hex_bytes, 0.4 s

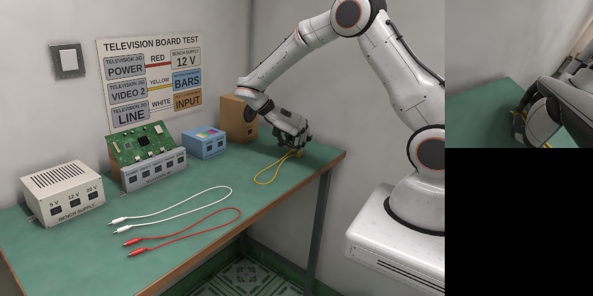R 265 483 1069, 18 96 20, 93 -10 -34, 0, tips 25 52 154, 26 79 155, 9 62 93, -14 60 82, -31 58 75. Base. Camera 508, 0 41 91, 100 0 0

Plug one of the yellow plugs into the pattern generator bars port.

84981781F93784C49FFFF7FF81B8007FA7E47F480080F7D37FE8067D87FC80A7E6800800800
